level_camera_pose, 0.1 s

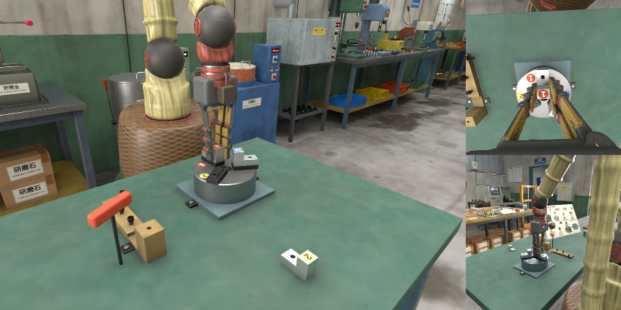R -36 290 668, 0 100 0, 76 0 65, 26. Camera 388, 1 41 91, 100 -2 0
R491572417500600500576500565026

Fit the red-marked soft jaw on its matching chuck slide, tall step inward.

R491573417500600500576500565037
